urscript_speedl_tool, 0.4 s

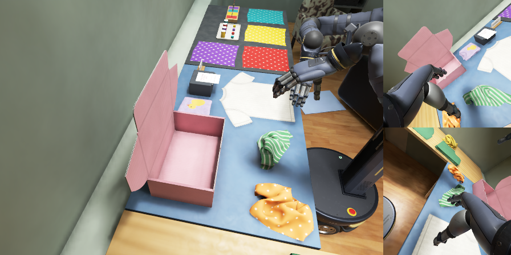R 459 656 788, -1 100 0, -29 0 -96, 96, tips 15 -12 123, 21 105 124, 4 106 125, -13 106 122, -28 104 103. L 313 460 563, 0 100 0, 96 0 -28, 96, tips 15 12 123, 21 -105 124, 4 -106 125, -12 -106 122, -28 -104 103. Base. Camera 1588, 0 73 68, 100 1 0

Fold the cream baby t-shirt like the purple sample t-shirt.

speedl(in_tool([-0.001, -0.001, 0.015, 0.01, 0.02, 0.00]), a=5) # right
rq_move(84) # right
set_thumb([0.001, 0.047, 0.001]) # right
set_index([0.000, -0.047, 0.001]) # right
set_middle([0.000, -0.048, 0.000]) # right
set_ring([0.000, -0.049, 0.000]) # right
set_little([0.002, -0.027, 0.014]) # right
speedl(in_tool([0.119, -0.100, 0.069, -0.01, 0.00, 0.59]), a=5) # left
rq_move(84) # left
set_thumb([0.001, -0.047, 0.001]) # left
set_index([0.000, 0.047, 0.001]) # left
set_middle([0.000, 0.048, 0.000]) # left
set_ring([0.000, 0.047, 0.000]) # left
set_little([0.002, 0.027, 0.014]) # left
set_base([0.000, 0.000, 0.000])
